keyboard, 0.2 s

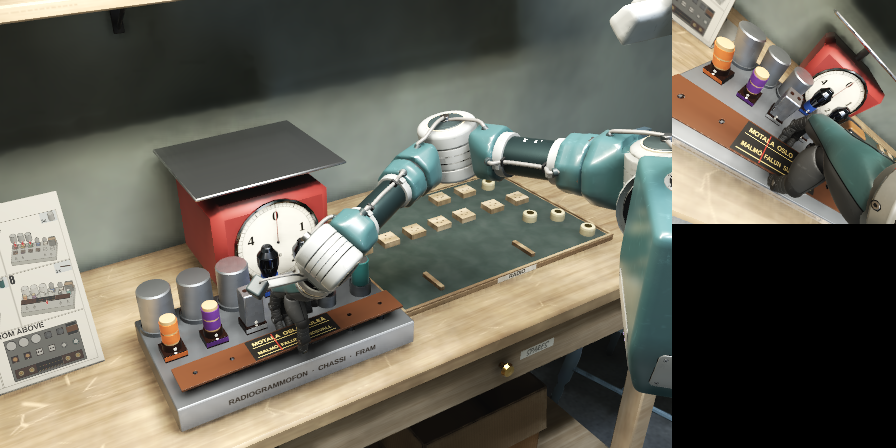R -90 699 887, -1 100 -1, -48 0 88, 51, tips 15 13 125, 24 79 126, 6 79 125, -10 41 60, -21 41 54. Base. Camera 779, -1 49 87, 100 3 0

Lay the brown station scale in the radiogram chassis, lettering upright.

> d1 f1 s1 x14
